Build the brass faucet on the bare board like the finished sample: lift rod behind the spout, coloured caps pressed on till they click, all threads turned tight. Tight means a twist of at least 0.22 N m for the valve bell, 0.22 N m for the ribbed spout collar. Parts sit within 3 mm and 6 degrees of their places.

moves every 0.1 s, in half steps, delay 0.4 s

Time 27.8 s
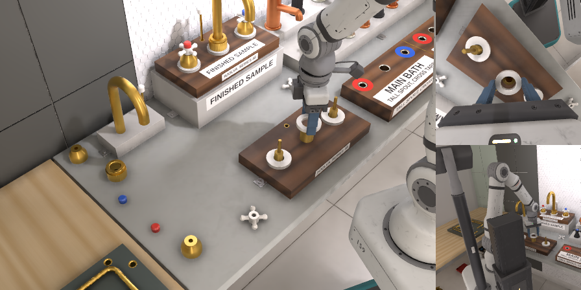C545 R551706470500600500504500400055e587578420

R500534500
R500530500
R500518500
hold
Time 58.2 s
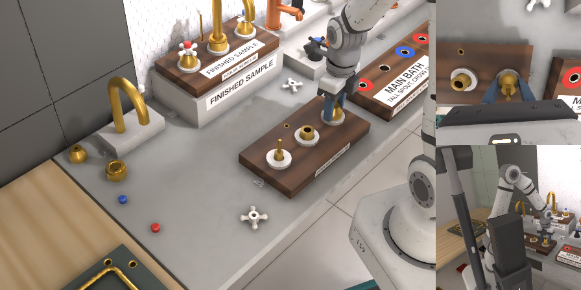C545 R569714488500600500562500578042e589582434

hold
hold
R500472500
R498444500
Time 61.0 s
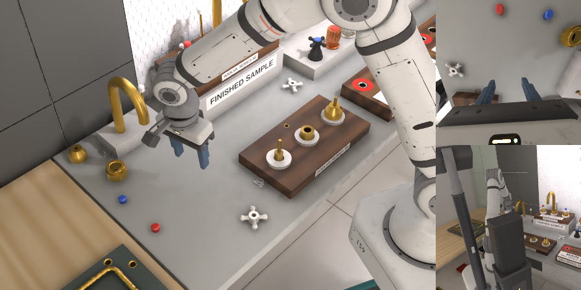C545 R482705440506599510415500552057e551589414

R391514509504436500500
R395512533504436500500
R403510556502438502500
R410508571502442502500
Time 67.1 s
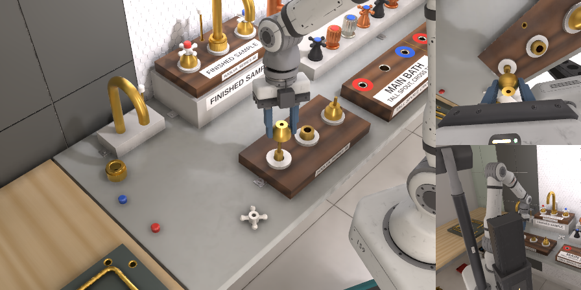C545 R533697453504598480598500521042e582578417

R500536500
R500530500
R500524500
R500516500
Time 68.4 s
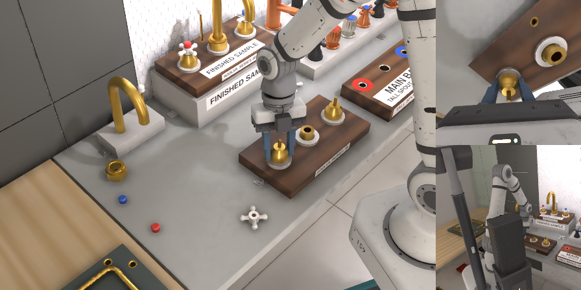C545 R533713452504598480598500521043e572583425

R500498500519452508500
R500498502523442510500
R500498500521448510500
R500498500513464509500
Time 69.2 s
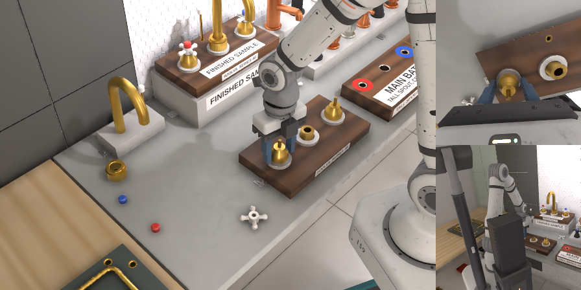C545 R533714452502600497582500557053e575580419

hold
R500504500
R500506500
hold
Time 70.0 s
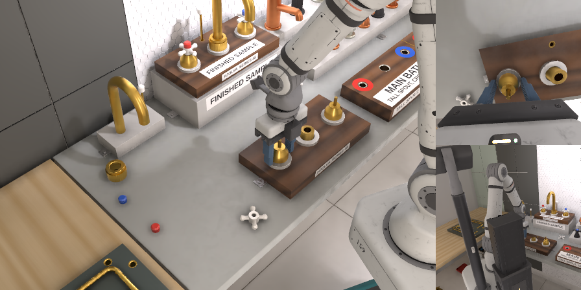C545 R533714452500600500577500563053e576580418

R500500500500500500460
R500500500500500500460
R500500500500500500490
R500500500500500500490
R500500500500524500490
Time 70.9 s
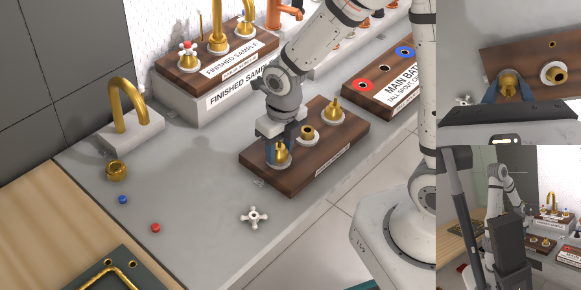C545 R533714452500600500578500562042e576580418

R500498500500618498500
R500498500500618498500
R500498500500618498500
R500498500500618498500
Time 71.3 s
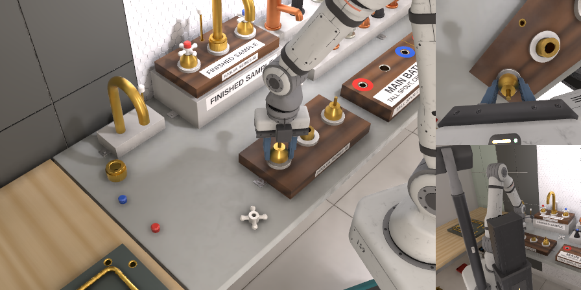C545 R533714452500600500600500495042e576580419

R500498500500616498500
R500498500500618500500
R500498500500618500500
R500498500500618500500
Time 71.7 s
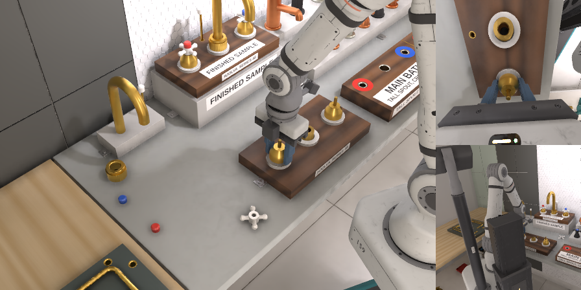C545 R533714452500600500563500423042e576580418

R500498500500618500500
R500498498500618500500
R500498498500618498500
R500498498500618498500
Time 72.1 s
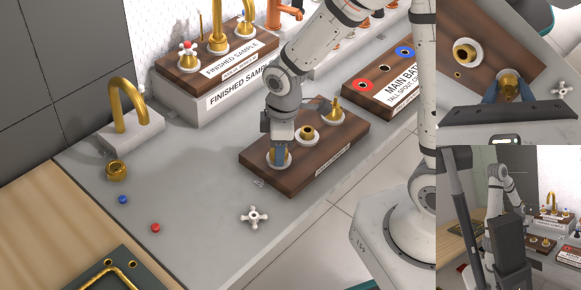C545 R533714452500600500485500401042e576580419

R500498498500618498500
R500498498500618498500
R500498498500618498500
R500498498500618498500
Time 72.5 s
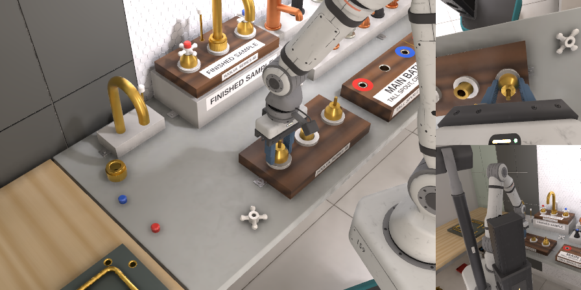C545 R533714452500600500417500445042e576580419

R500498498500618498500
R500498498500618498500
R500498498500616498500
R500496498500616498500
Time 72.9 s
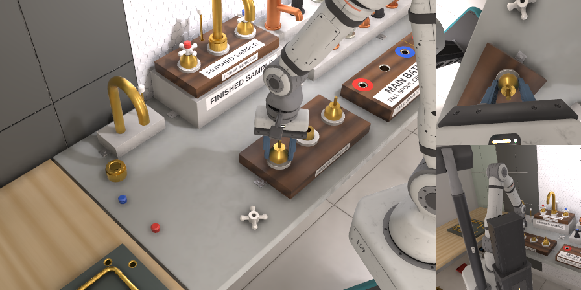C545 R533715452499600500403499525042e576580419

R500496498500618498500
R500496498500618500500
R500496500500618500500
R500496500500594500500
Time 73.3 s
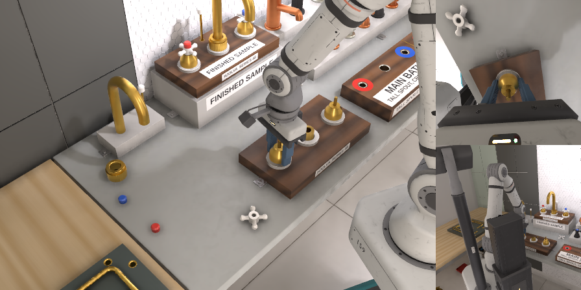C545 R533715452500600500453500588042e576580419

R500496500500548500500
R500496500500514500500
hold
hold
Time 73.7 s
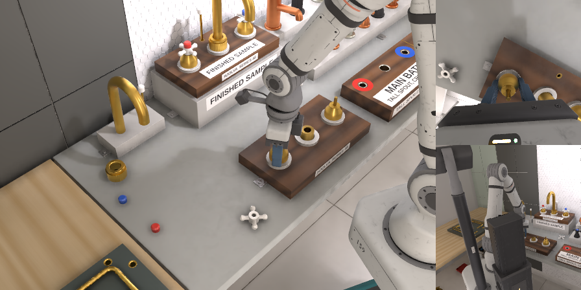C545 R533715452500600500534500594042e576580419

R500496500500500500510
hold
hold
hold
R500500498500474500500
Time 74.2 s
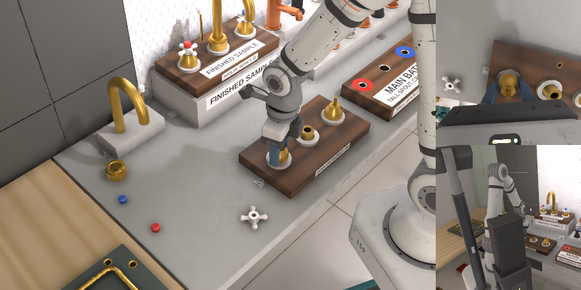C545 R533715452500600500545500589042e576580419

R500500498500428500500
R500500500500394500500
R500500500500382500500
R500500500498380500500
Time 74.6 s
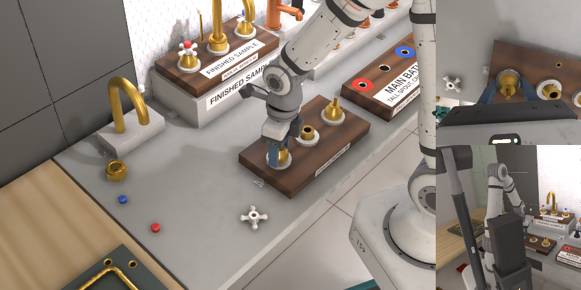C545 R533714452500600500545500589052e576580418

R500500500498378500500
R500500500500380500500
R500500500500380502500
R500500500500380500500
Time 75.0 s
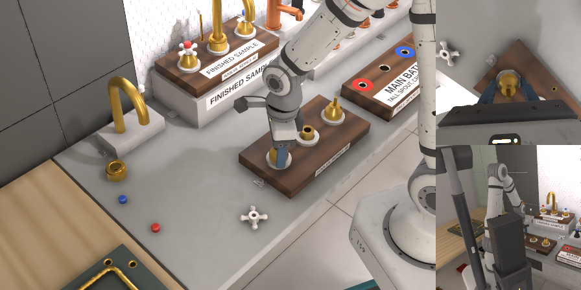C545 R533714452500600500483500599052e576580418

R500500500500380500500
R500500500500380500500
R500500500498380500500
R500500500498378500500
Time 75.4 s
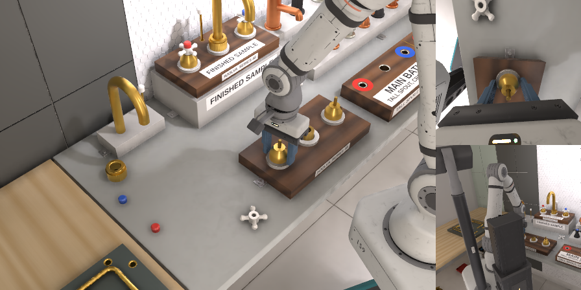C545 R533714452500600500414500552052e576580418

R500500500500378500500
R502498500500380502500
R500498500500380500500
R500500500500380500500
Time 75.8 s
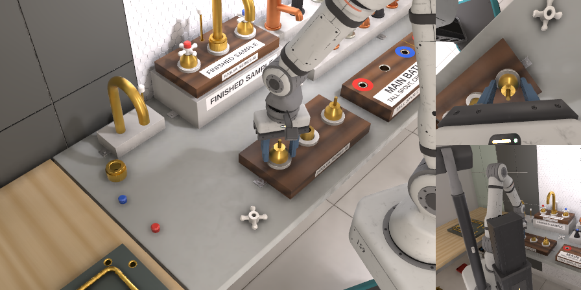C545 R533714452500600500405500469052e576580418

R500500500500380500500
R500500500498380500500
R500500500498380500500
R500500500500380500500
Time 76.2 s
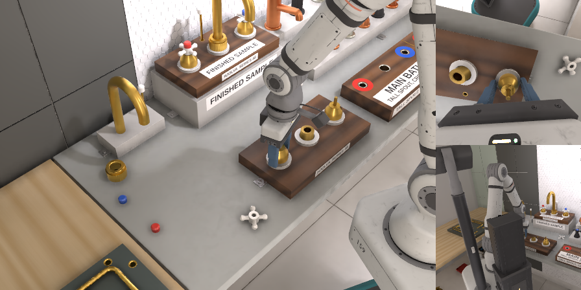C545 R533714452500600500461500408052e576580418

R500500500500380502500
R500498500500404502460
R500500500500450500460
R500500500500486500460
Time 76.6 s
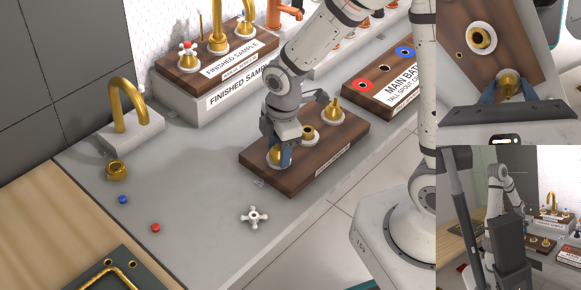C545 R533714452500600500544500410052e576580419

R500500500500500500460
R500500500500500500460
R500500500500500500490
R500500500500526500490
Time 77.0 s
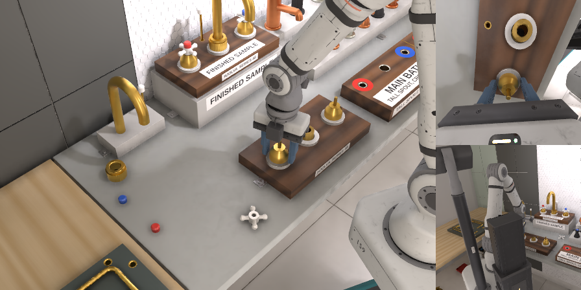C545 R533714452500600500589500455049e576580418

R500500500500572500490
R500500500500606500500
R500500500500618498500
R502500500500620498500
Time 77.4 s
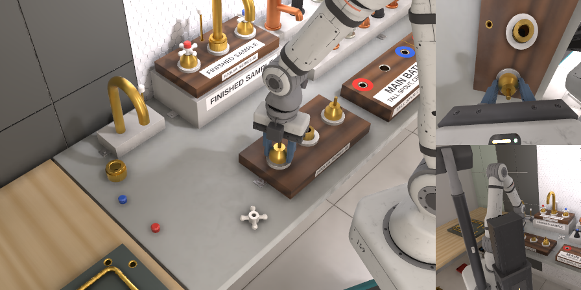C545 R533714452500600500590500456042e576580418

R502500500500620498500
R502498500500622498500
R502498498500622498500
R502498498500620498500
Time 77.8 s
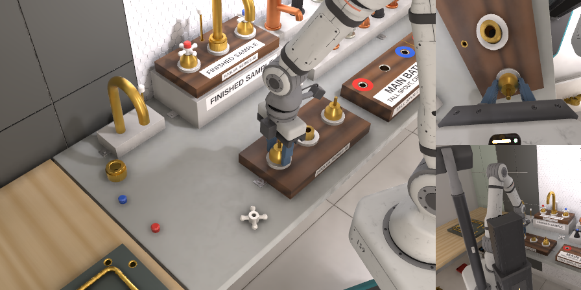C545 R533714452500600500545500411042e576580418

R502498498500620498500
R502498498500620498500
R500498498500620498500
R500498498500620498500
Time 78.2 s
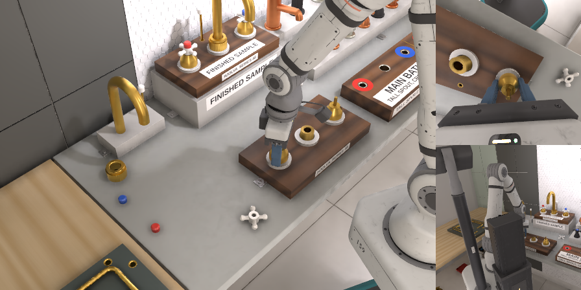C545 R532714452499600500462500408042e576580418

R500498498500622498500
R500498498498622498500
R500498498498620498500
R500498498498620498500
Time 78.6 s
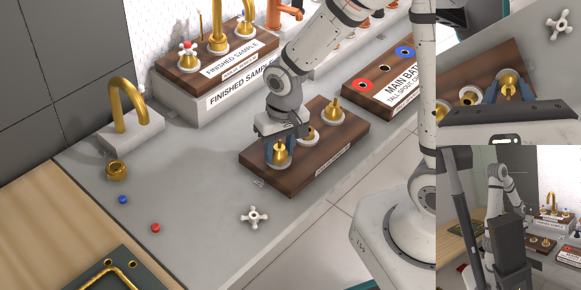C545 R533714452499600500405499468042e576580418

R500498498498620498500
R498498498498620498500
R498498498498620498500
R498498498498622498500
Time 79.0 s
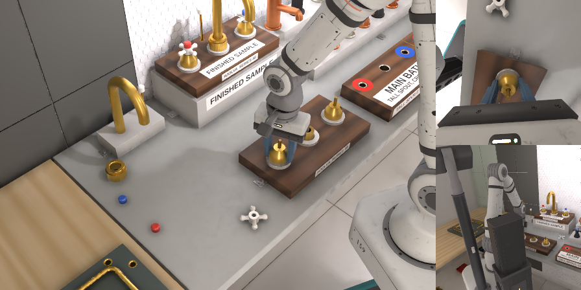C545 R533714452499600500414499551042e576580418

R498498498500622500500
R498498500500596500500
R498498500500550500500
hold
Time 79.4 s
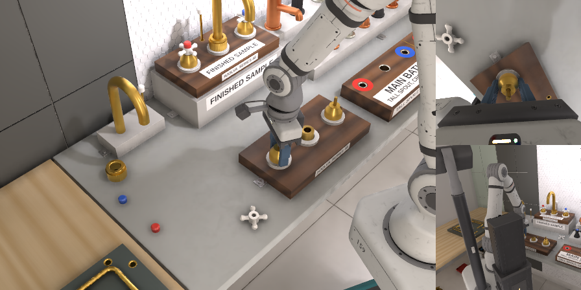C545 R533715452500600500481499598042e576580418

hold
hold
R498498500500498500510
hold
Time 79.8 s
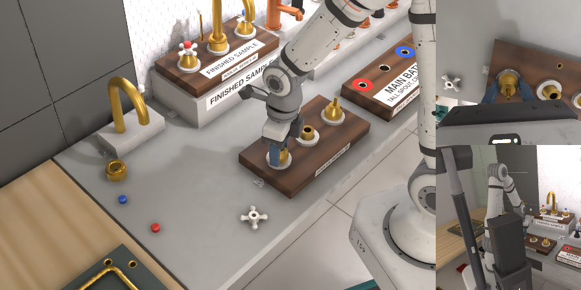C545 R533715452500600500545500590042e576580419

hold
R500498500500500500500
R502498500500474500500
R500500500500430500500
R500500500500394500500
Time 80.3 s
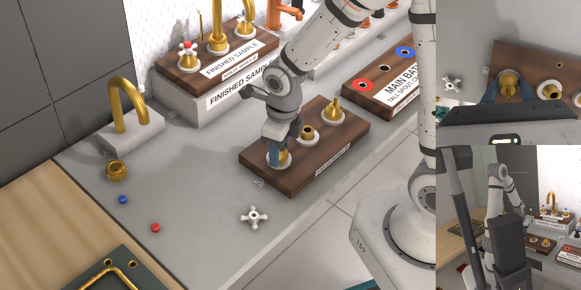C545 R533714452500600500545500589050e576580418

R500500500498382500500
R500500500498380500500
R500500500500380500500
R500500500500378502500
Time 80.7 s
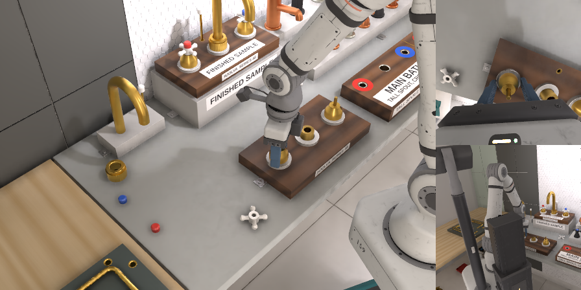C545 R533714452500600500525500597052e576580418

R500500500498378502500
R500500500498380500500
R500500500500380500500
R500498500500380500500
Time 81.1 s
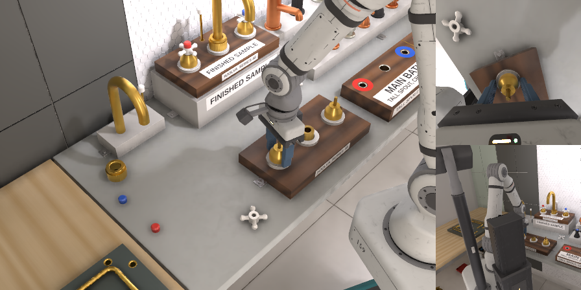C545 R533714452500600500444500583052e576580418

R500498500500380500500
R500500500500380500500
R500500500500380500500
R500500500498380500500
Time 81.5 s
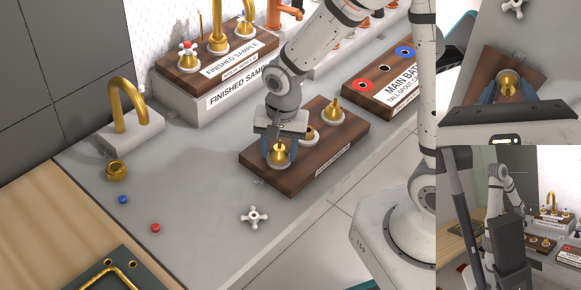C545 R533714452500600500401500511052e576580418

R500500500498378500500
R500500500500378502500
R500500500500380502500
R500500500500380500500
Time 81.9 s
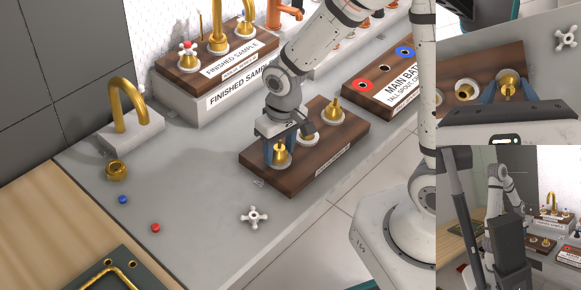C545 R533714452500600500426500432052e576580418

R500500500500380500500
R500500500500380500500
R502498500500380500500
R500500500500404500460
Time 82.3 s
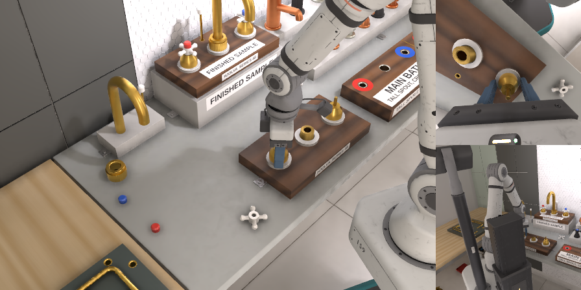C545 R533714452500600500503500400052e576580418

R500500500500450500460
R500500500500486500460
hold
R500500500500500500460
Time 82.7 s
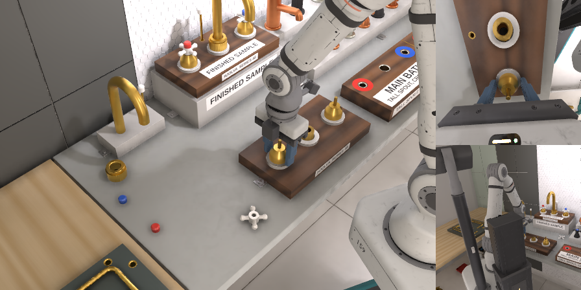C545 R533714452500600500578500437052e576580418

R500500500500500500490
R500500500500526500490
R500500500500572500490
R500500500500606500500
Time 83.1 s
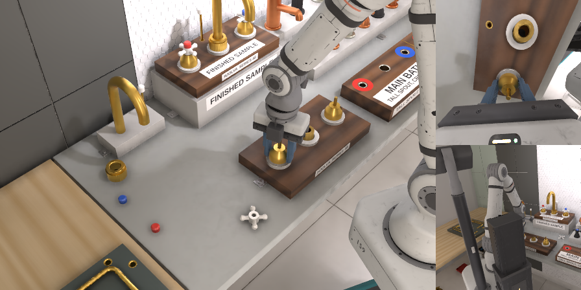C545 R533714452500600500590500456042e576580418

R500500500500618500500
R500500500500620500500
R500498500500622500500
R500498500500622498500
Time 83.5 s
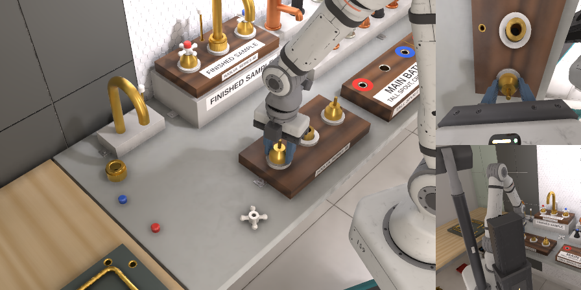C545 R533714452500600500578500437042e576580418

R500498500500620498500
R500498498500620498500
R500498498500620500500
R500498498500620498500
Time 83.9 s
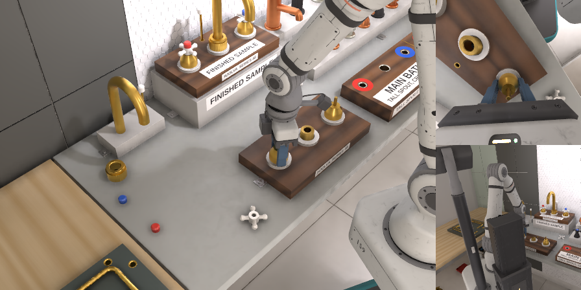C545 R533714452500600500504500400042e576580419

R500498498500620498500
R500498498500622498500
R500498498500622498500
R500498498500620498500
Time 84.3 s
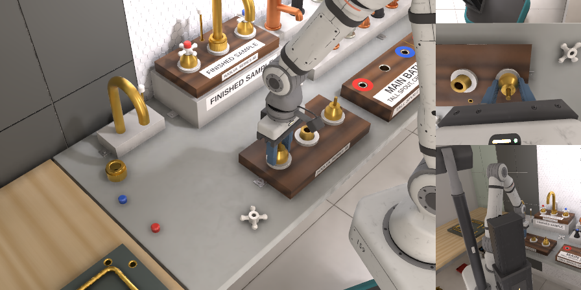C545 R533714452500600500427499431042e576580419

R500498498500620498500
R500498498500620498500
R500498498500620498500
R500498498500620498500
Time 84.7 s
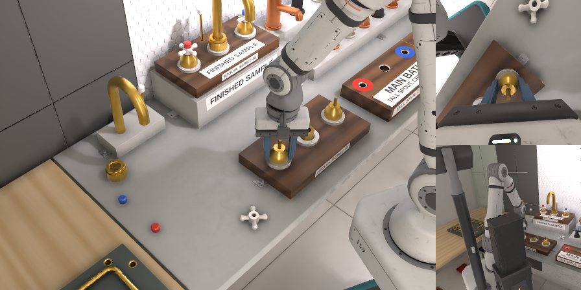C545 R533714452499600500401499511042e576580419

R500498498498620498500
R500498498498620498500
R500498498498622498500
R500498500498596498500
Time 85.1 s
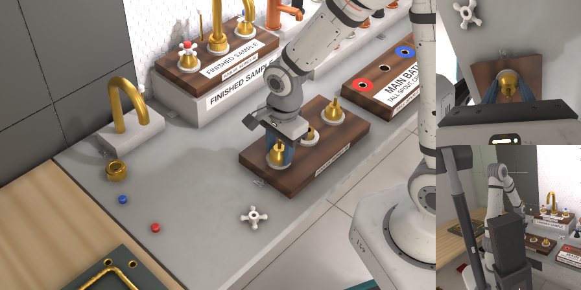C545 R533714452499600500443499582042e576580418

R500498500498550500500
hold
hold
R500498500500500500500
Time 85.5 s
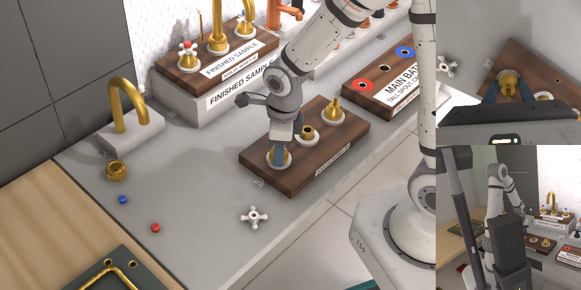C545 R533715452500600501524500597042e576580418

hold
R500498500500500500510
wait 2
R500498500
R500498500500474500500
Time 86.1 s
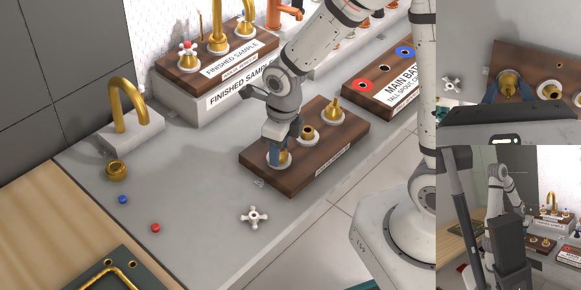C545 R533715452500600500545500589042e576580419

R500500500500430500500
R500500498500396500500
R500500498498384500500
R500500500498382500500
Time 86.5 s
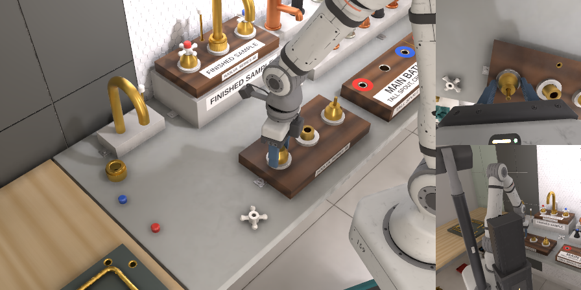C545 R533714452500600500545500589052e576580418

R500500502500382500500
R500500500500382502500
R500498498498382502500
R500500500498384500500
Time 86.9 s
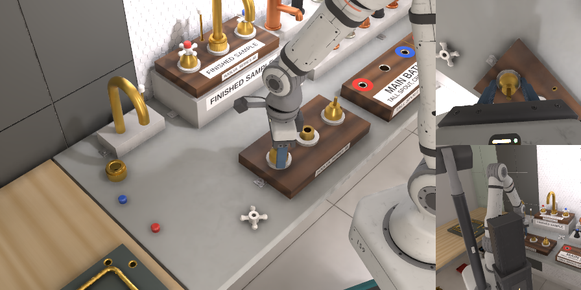C545 R533714452500600500484500599052e576580418

R500500502500384500500
R500500500500382500500
R500498500500382500500
R500500500500382500500
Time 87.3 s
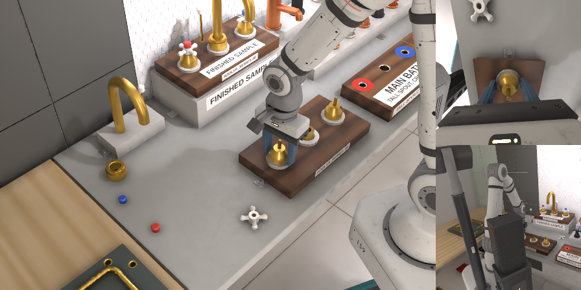C545 R533714452500600500416500554052e576580418

R500500500500382500500
R500500500498382500500
R500500500498382500500
R500500500500382502500
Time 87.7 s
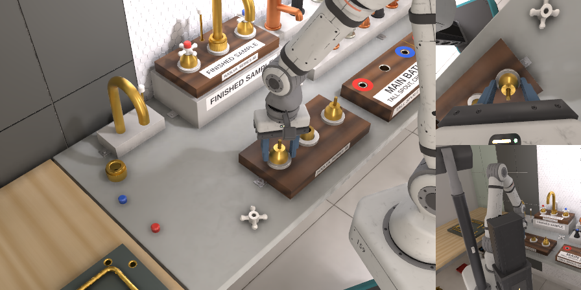C545 R533714452500600500403500474052e576580418

R500500500500382502500
R500498500500382500500
R500500500500382500500
R500500500500408500500
